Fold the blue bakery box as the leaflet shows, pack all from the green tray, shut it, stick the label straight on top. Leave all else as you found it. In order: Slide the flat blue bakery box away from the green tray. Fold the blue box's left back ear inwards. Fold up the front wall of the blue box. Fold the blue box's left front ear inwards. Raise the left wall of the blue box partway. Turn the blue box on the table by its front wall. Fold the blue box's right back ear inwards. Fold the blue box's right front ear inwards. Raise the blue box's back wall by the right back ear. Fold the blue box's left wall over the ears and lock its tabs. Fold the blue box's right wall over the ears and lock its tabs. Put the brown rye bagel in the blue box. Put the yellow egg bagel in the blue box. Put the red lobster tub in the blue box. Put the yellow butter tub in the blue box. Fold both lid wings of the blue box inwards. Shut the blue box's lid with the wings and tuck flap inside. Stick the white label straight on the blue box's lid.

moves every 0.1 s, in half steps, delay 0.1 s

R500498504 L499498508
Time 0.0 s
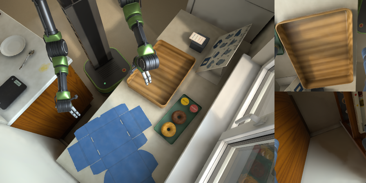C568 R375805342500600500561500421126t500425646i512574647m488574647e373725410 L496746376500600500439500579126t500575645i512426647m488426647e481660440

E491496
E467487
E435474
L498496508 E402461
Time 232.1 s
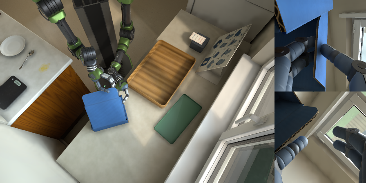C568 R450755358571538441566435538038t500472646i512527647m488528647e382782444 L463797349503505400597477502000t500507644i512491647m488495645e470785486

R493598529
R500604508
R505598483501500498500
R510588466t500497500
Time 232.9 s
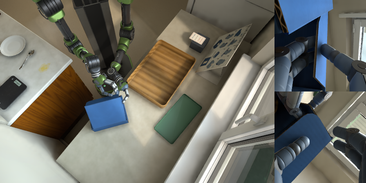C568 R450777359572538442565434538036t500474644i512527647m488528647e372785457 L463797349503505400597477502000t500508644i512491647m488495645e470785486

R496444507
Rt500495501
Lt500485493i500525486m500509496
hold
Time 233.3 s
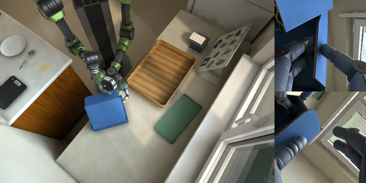C568 R450769360572538441565434538041t500469646i512527647m488528647e374785454 L463796349503505400597477502000t500508644i512491647m488495645e470785486

Rt500498500
Rt500499500
R499498502
Rt500499500
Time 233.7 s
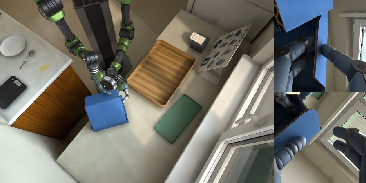C568 R449769360572538441565434538041t500469646i512527647m488528647e374785454 L463796349503505400597477502000t500508644i512491647m488495645e470785486

Rt500500501
Rt500500501
Rt500501500 Lt500487494i500523487m500508496
Lt500494497i500511495m500504498
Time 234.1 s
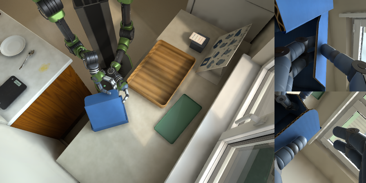C568 R449769360572538441565434538040t500470646i512527647m488528647e374785454 L463796349503505400597477502000t500508644i512491647m488495645e470785486

Lt500501500i500499500m500499500
Lt500502500i500498500m500498500
L499498502t500499500i500500499m500499500
Lt500501500i500499500m500499500
Lt500503500i500497500m500496500
Lt500504500i500496500
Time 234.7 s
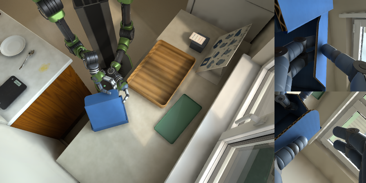C568 R449769360572538441565434538039t500471646i512527647m488528647e374785454 L463797349503505400597476502002t500510645i512488647m488493645e470785486

Lt500504500m500497500
Lt500502500m500497500
Lt500502500m500496501
L499474525t500503501i500498500m500495502
L498444554t500503501
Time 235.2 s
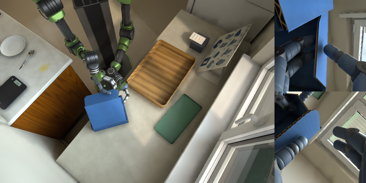C568 R449769360572537441565434538039t500471646i512527647m488528647e374785454 L463796349503505400597476502010t500514645i512485647m488488645e470785486

Rt500499500 L510428572503500503500t500506501i500496499m500494501
L527432571508504509500t500502500i500499499m500498500
L552456549516508515500t500507500i500494499m500493500
Rt500498500 L574482524522514523500t500502500i500501499m500498500
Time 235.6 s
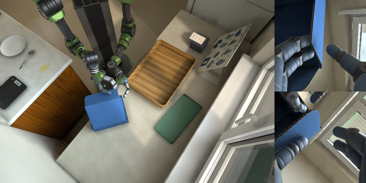C568 R449769360572537441565434538039t500472645i512527647m488528647e374785454 L464787358502507400598478501021t500519646i512478648m488483647e473785496

L583500502527518529500t500508500i500495499m500492500
L582508485528518533500t500502500i500502498m500497500
L574510470530518534500t500508500i500496498m500491500
L563510458530520534500t500502500i500503498m500497500
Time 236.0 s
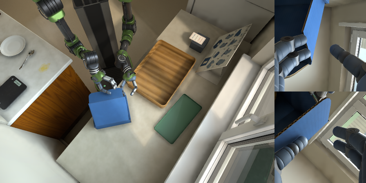C568 R449769360572537441565434538039t500471645i512527647m488528647e374785454 L476786360491521403599494490034t500525645i512470648m488477647e473785501

L551512448530520534500t500509500i500496498m500491500
L539512439530520532500t500503500i500502499m500497500
L528514433532520533500t500509500i500495499m500491500
L519514429532520533500t500503500i500499500m500497500
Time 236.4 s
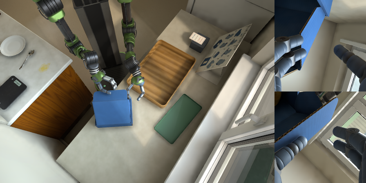C568 R450769360572537441565434538040t500471645i512527647m488528647e374785454 L485789352476534409597516480046t500531646i512466646m488470647e473785490

L510516426531520534500t500509500i500492500m500491500
L502516423531520534500t500502500i500498500m500495500
L496514424532520533500t500509500i500491500m500488500
Rt500500501 L489514426532520533500t500502500i500496501m500494500
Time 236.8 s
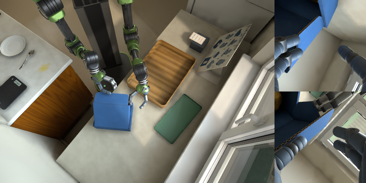C568 R450769360572538441565434538040t500470645i512527647m488528647e374785454 L488792340458543420589538474058t500538646i512461645m488464647e477782472

Rt500501500 L486514429532520533500t500509500i500489501m500488500
L480516434532520533500t500502500i500495501m500495500
L478516441532520533500t500509500i500489500m500491500
L474516446532518533500t500503500i500495500m500499500
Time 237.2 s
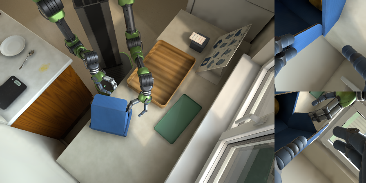C568 R450769360572538441565434538040t500471646i512527647m488528647e374785454 L485795329441546434576559473073t500544646i512452646m488455647e483775452

L471516458532518533500t500509500i500490500m500493500
L468516467532518533500t500504500i500496500m500496500
L466516481532520533500t500509500i500492500m500489500
L464516493530520532500m500489499
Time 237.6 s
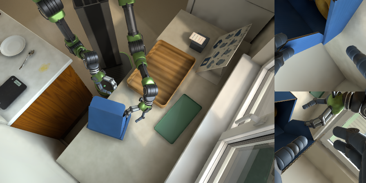C568 R450769360572538441565434538039t500471645i512527647m488528647e374785454 L481798321426544450560577478087t500551646i512442646m488451647e489764436

L470512502524514526500i500497500m500489499
L482506505514508515500i500502501
Li500505501m500493499
L497498503i500508501
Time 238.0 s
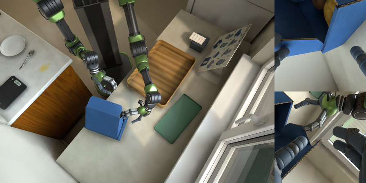C568 R450769360572538441565434538039t500471645i512527647m488528647e374785454 L476800320415537462545588485100t500557646i512435645m488444647e492754427

Li500510501
Li500511501m500495499
Li500512501
R491496508t500497500i500504500m500504500 L503496503t500499500i500506502m500499500
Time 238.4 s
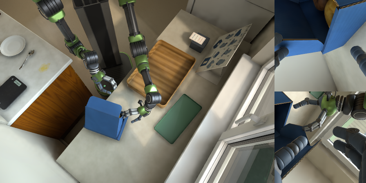C568 R450769360572537441565434538039t500471645i512527647m488528647e374785454 L476800320415537463544588486100t500557646i512437645m488443646e492753426

R467486528 L520488510t500493501i500510503m500506501
R445470538502500501500t500495500i500505500m500505500 L540474520t500486500i500514502m500511501
R436442512504498501500t500497500m500503500 L560448529t500486500i500513502m500512501
R440418476508498502500t500496500i500503500m500503500 L565420534499502498500t500488499i500511500m500511500
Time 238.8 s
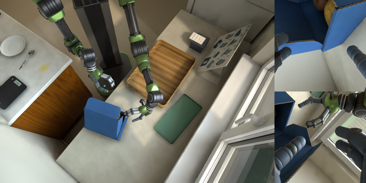C568 R444766364572538442565434537047t500468645i512531647m488532647e372785457 L480798322415537463545588486083t500548646i512447647m488450647e493754427

R444402444510498503500 L556394536496502493500t500504499i500498499m500499499
R445398427510498501500t500496500i500504500m500504500 L534378533493504488500t500504500i500502499m500501499
R438400421508498500500m500503500 L508366529489504486500t500504500i500503499
R432404419507498498500t500495500i500505500m500505500 L479362529488504484500t500497500i500504500m500505500
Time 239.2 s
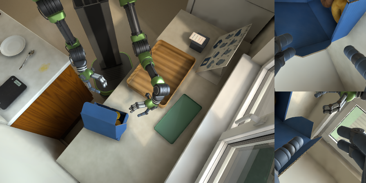C568 R435751355572541445565433535053t500464645i512534647m488534647e378783444 L488781327416540463549586483077t500546646i512451647m488454647e496756431

R423414416504496493500 L448370528486502485500i500505500m500504500
R418432413505496489500t500495500i500505500m500505500 L421382526484502485500t500495500i500505500m500505500
R411462408510496488500t500495500i500506500m500505500 L398402526483502487500t500495500i500505500m500505500
R410496410516498488500t500495500m500505500 L382422525483500489500t500495500i500505500m500505500
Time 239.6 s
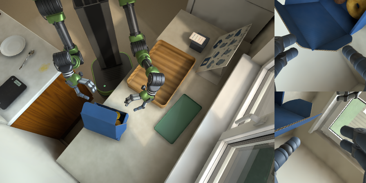C568 R423738341575541448562429534063t500459645i512539647m488539647e379776423 L480761331420545460556579476067t500542646i512457647m488459647e493759432

R416536417524500490500t500494500i500506500m500506500 L371444528482500490500t500495500i500505500m500505500
R426570428529502492500i500505500m500505500 L364462530481500492500t500495500i500505500m500505500
R439598440531502493500t500495500i500506500m500506500 L361482533481500494500t500495500i500505500m500505500
R448614449529504492500t500495500i500505500m500505500 L358496535480498496500t500495500i500505500m500505500
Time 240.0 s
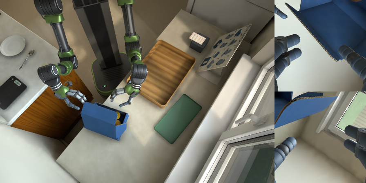C568 R410745327578543454558422524075t500453645i512545647m488545647e372772414 L459752335423545455561573469056t500537646i512462647m488464647e483763435

R457624456524504490500t500495500i500505500m500505500 L359512537480498498500t500495500i500505500m500505500
R462628459516504490500t500495500i500505500m500505500 L361524538479498500500t500495500i500505500m500505500
R465632462512504489500 L365536541481498501500t500496500i500505500m500505500
R465632462508506488500t500496500i500504500m500504500 L380538537483498501500i500505500
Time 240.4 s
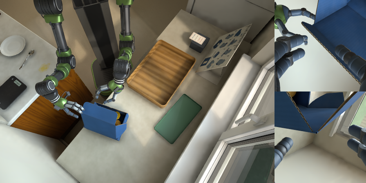C568 R402765319580544459553416513086t500448645i512551647m488551647e367773416 L436754340424541449563568462045t500531646i512468647m488469647e471770443

R467632463506506487500 L421528528t500495499i500504499m500504499
R467634463503506489500t500497500i500502500m500504500 Lt500499500i500503500m500501500
R469634464503504490500 L488506507498500501500
R472620467503506490500
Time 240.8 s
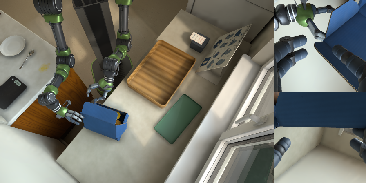C568 R397787312582540458547412508094t500444645i512556647m488555647e364775419 L423758344425538446563565458038t500528645i512472646m488473646e465775452

R482580478 L501500502
R490540491
hold
hold
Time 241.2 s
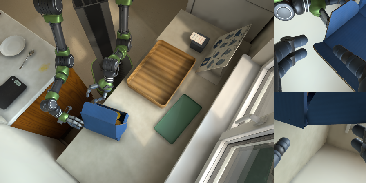C568 R394800308582537457544410506095t500444645i512556647m488556647e363775419 L422759344425538446563566458039t500528646i512472647m488472647e465775452

hold
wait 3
R502496501
hold
hold
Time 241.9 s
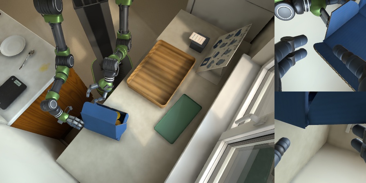C568 R394800308582537457544410506095t500444645i512556647m488556647e363775419 L423759344424538446563566458039t500528646i512472647m488472647e465775452

hold
R483498507 L537500515498500499500t500499500i500501500m500502500
R464496514 L570502523495502496500m500501500
R459494525501500504500 L591508509489506488500t500495499i500504499m500503499
R464490535502500507500 L592514486484510478500t500499500i500501500m500501500
